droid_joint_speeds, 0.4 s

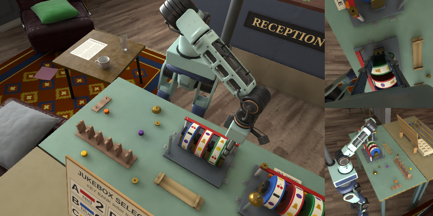R joints -1 55 60 95 -54 63 -8, 436 337 127, 0 -1 -100, 100 -8 0, 41. Torso joints 425. Base. Camera 941 279 855, -59 -27 -76, -46 88 5

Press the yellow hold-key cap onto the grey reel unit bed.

[0.25, -0.25, 0.20, -0.04, 0.23, 0.24, -0.08, 0.70, -0.002, 0.000, 0.000, 0.000]
